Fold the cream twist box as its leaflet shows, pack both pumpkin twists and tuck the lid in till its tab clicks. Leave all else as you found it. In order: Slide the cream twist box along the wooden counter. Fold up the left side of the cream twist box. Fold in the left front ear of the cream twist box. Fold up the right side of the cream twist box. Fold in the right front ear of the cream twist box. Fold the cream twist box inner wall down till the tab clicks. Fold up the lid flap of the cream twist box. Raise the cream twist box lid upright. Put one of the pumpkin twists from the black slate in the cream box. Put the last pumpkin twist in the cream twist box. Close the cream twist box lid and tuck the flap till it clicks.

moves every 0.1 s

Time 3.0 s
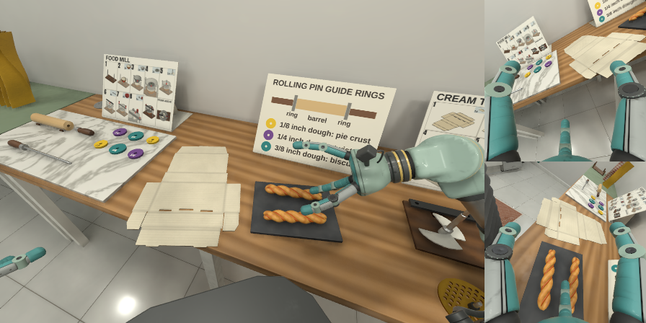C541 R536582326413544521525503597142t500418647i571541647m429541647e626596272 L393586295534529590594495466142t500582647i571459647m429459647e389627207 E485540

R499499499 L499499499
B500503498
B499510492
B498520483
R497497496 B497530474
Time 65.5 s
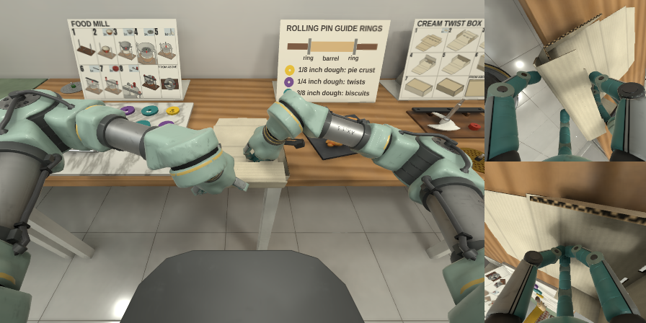C547 R509612356475589537453523414000t500494646i504502646m495502647e589572308 L487602329508585552492448585082t500548647i542476647m457473647e415550313 E500546

L499498504499502506500t500489500i490506500m510507500
L500498503500501505500t500502500i490506500m509508500e504487500
R500507496 L500500503i501500500m509508500
L501501502500500502500m509508500e501494499
L501501501498499501500m509508499e498497499
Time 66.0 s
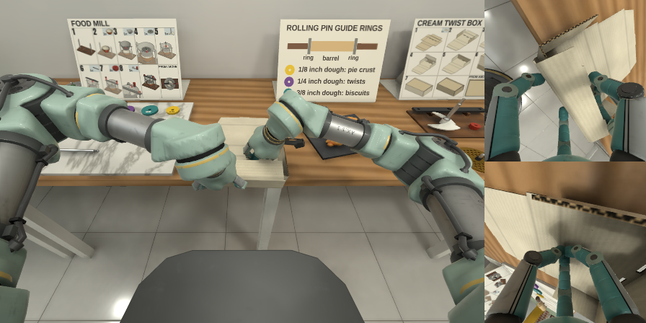C547 R509611356475589538453523415000t500493646i504502646m494502647e589571308 L487601331504586552497449586077t500549647i539477647m462474647e417544314 E500546

L500502500496499500500m509509500
L500502500494499500500m509509499
L500503501490500499500m510510499
L499505501486501498500t500495499i494504499m506507497
L499507502481501497500t500484497i480511495m518514493
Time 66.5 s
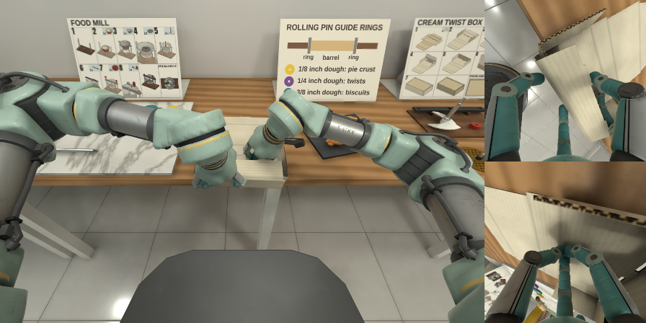C547 R509611356475589538453523415000t500493646i504502646m494502647e588571308 L487602331505591541497459591071t500548646i537479646m467477647e416543313 E500546

L499508502478501496500t500474494i469518489m528520486
R500506496 L499509502475501496500t500473493i471517488m530522485
L499509502475501495500t500472492i477517489m527523485
L500510502474502495500t500474493i482517490m520524488
L500509501475502495500t500486497i491508497m511512496
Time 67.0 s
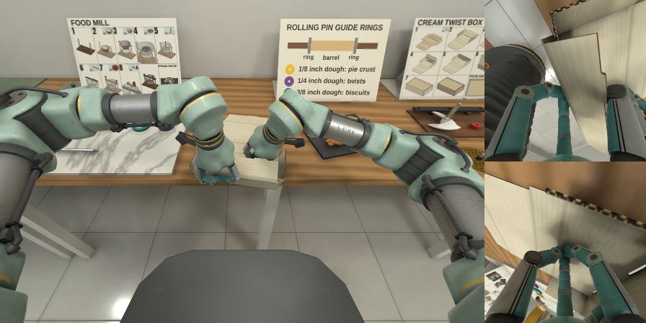C547 R509611356475589538453523415000t500493646i504502646m494502647e589571308 L487606331510599509498491600005t500516638i508497636m495494636e412550312 E500546

L501508501476503496500t500497502i497501503m503505503
L500507501478502496500t500502504i500499504m500503504
L501508501482502496500t500506505i503498504m496502504
Lt500498502i495503499m503506500
L501502499t500495498i494503495m502505495
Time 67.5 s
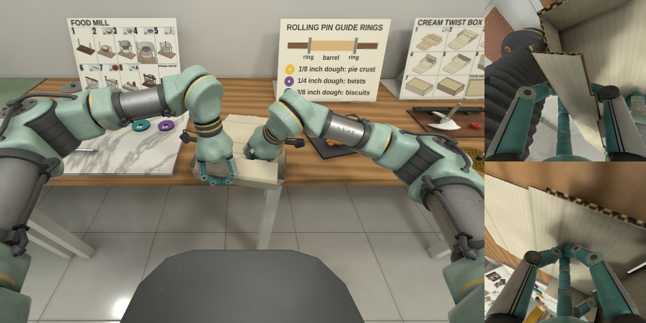C547 R509611356475589538453523415000t500493646i504502646m494502647e589571308 L487608331514598484501516599006t500516643i509496641m495494642e413554313 E500546

Lt500487493i486507489m509509489
L500501499499500500500t500510504i514491506m480492506
Lt500519505i519488507m472488507
Lt500522505m469487507
L501501498t500511502m476490503
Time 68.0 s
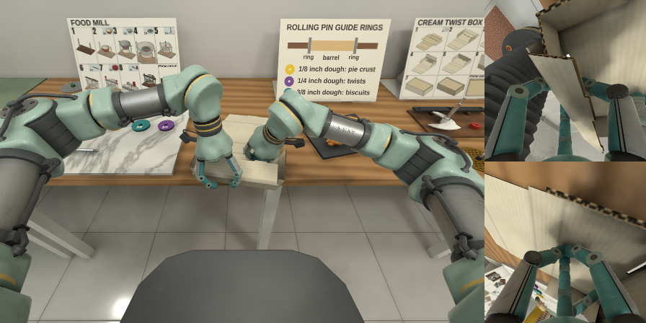C547 R509611356475589538453523415000t500493646i504502646m494502647e589571308 L487608331514597483501517598047t500532647i524487646m470483647e413554313 E500546

Lt500501500
Lm493498500
L501502498t500497500m499501500
L500502498t500498500m503503500
L500502498m505504500
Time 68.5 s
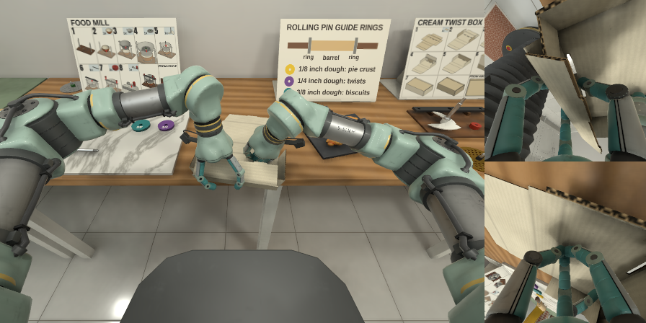C547 R509611356475589538453523415000t500493646i504502646m494502647e589571308 L487608331514597483501517598052t500530647i526485646m463479648e413554313 E500546

Lm507505499
Lm508506499
Lm509506499
Lm508506499
Lm508506498
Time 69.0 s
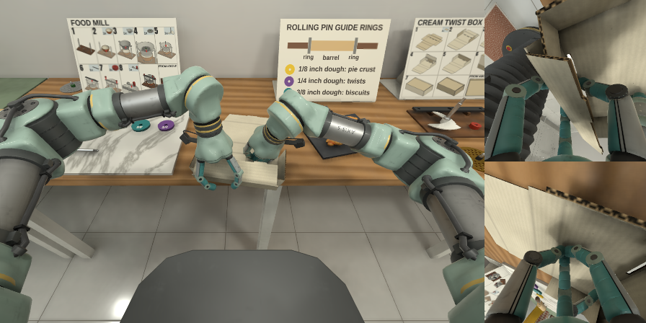C547 R509611356475589538453523415000t500493646i504502646m494502647e589571308 L487608331514597483501517598046t500530647i526485646m471483647e413554313 E500546

hold
Lm505505498
Lm504504499
hold
Rt500525483i471484474m531483472 Lt500504500i504498501m499501500
Rt500511491i484491486m518491484 L500501498t500513500i511493500m490496500
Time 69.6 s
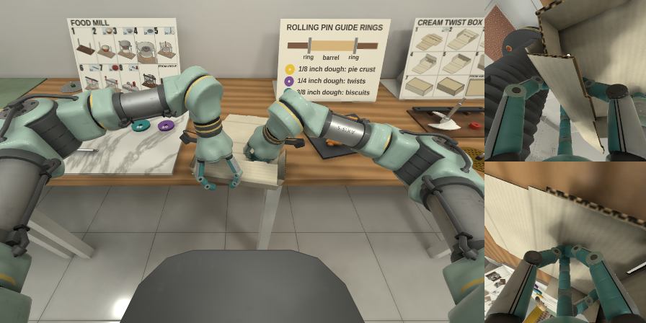C547 R509611356475589538453523415000t500493646i504502646m494502647e589571308 L487608331514597483501517598044t500530647i526485646m475486646e413554313 E500546

Rt500483500i512507499m490507498 L500501497t500520500i518489500m479490500
Rt500464501i528516501m470519500 L500500496t500525500i522487500m469484499
Rt500468502i534521503m472519502 L501500495t500526500i524486500m463480496
Rt500476500i538523504m474516501 L501499495t500526500i524486500m461478493
Ri540524504 L500500495t500525499i520489500m469482493
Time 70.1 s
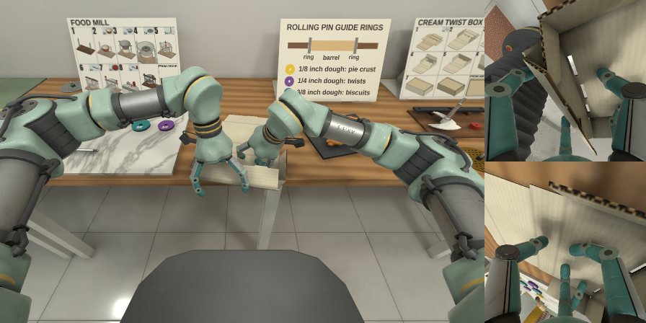C547 R509611356475589538454523415048t500459647i516509640m468519647e589571308 L487608330514597483501517599122t500566647i557467648m435464644e413554312 E500546

Ri541525503 L500500495t500515499i514492499m491494500
Ri542525503 L500501495m505501504
Ri543526502 L500500495t500502500m510504506
R502510495i544526501 Li501499500
R502503495498505500500i546527500 L501500496m503502502
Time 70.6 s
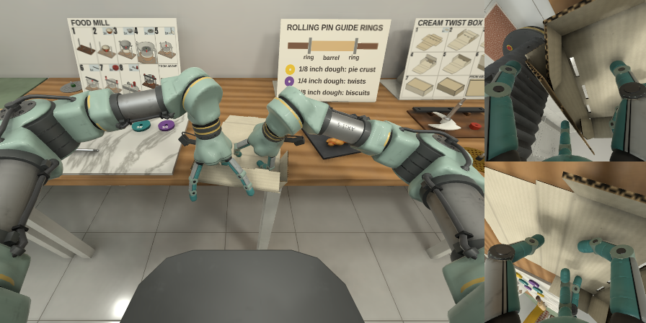C547 R509610357475589538454523414065t500455647i527515640m461523646e588570309 L486608329514597483501517598142t500582647i571459647m428458646e412554312 E500546

R503494496499510500500i548528499 L501500496
R505485496499514500500i546527498 L501500495
R508478495499515500500e496483504 L500498496
R514472493500513500500i531518496e503474502 L500489497
R520467491500511501500i516510497 L501478498
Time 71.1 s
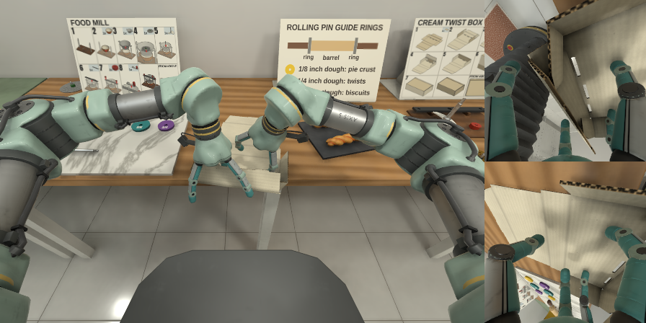C547 R511603356482590539441522422097t500455647i569540642m461523646e587564309 L486607328514597483501517598142t500582647i571459647m429459647e412554312 E500546

R526464489i485491504 L501469499
R529466486499504502500i471483506 L501465500
R532471484497503505500i471482504 L501464501
R532477482495502508500i481489501 L501465503
R531484481493502511500 L499468506500501502500
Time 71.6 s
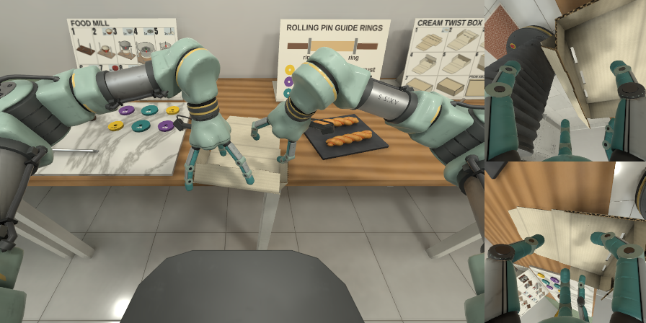C547 R522591351480590539435518426077t500455647i543525646m461523646e598556305 L486594329514597483501517598142t500582647i571459647m429459647e412545312 E500546

R528490482492502512500i496498500 L496471512501502504500
R524494483491503513500 L491479518502504506500
R521497484491503513500 L487486523503505508500
R518499485491503514500 L483494527503506509500
R518500485491502513500 L482498528503506510500
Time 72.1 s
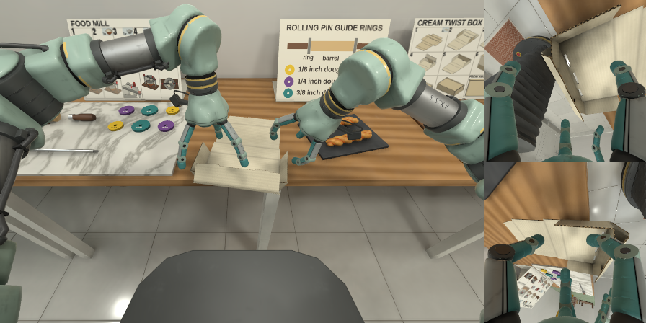C547 R531588344466589530431498428075t500455647i539523646m461523646e610561296 L483586337506599485505515599142t500582647i571459647m429459647e416535312 E500546

R517500485491502514500 L482500528503506511500
R517500485491502513500 L482501528503506511500
R517500485491503514500 L482501528503507511500
R517501485491503513500 L482501528503507510500
R516502483491503514500 L485503529504506510500
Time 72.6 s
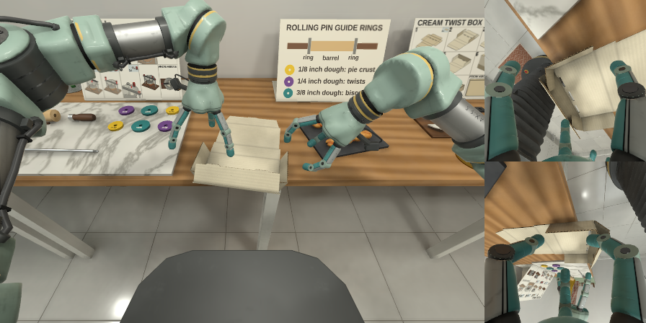C547 R538588339451584521431476432075t500455647i539523646m461523646e619568287 L475586349490599488512513598142t500582647i571459647m429459647e422528312 E500546

R514502482491502513500 L489505529503506509500
R511503477491502514500 L498509528503504507500
R506505473492502513500 L506514525502503505500
R497508467493502511500 L512520520
R487511464495502507500 L515525515
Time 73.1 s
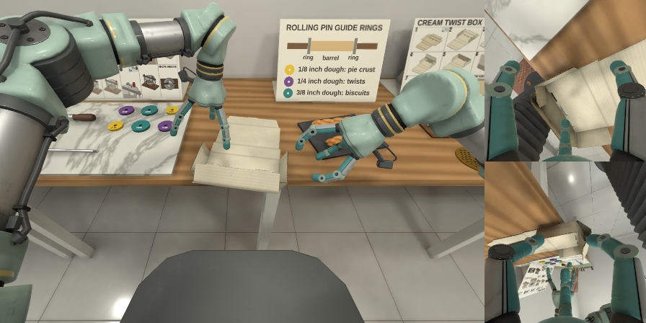C547 R542589330437576513435457438075t500455647i539523646m461523646e625574276 L475589361480598492516511598142t500582647i571459647m429459647e433527314 E500546

R478512462497501504500 L514530509
R475512464 L512531504
R480509474 L508524500
R488505484 L504514498
hold
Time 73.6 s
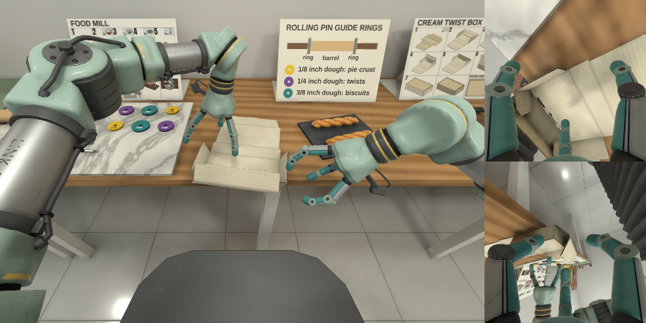C547 R534593318434574512435453440075t500455647i539523646m461523646e626579273 L479599364480598492516511598142t500582647i571459647m429459647e439534316 E500546

hold
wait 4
R498500499
hold
hold
hold
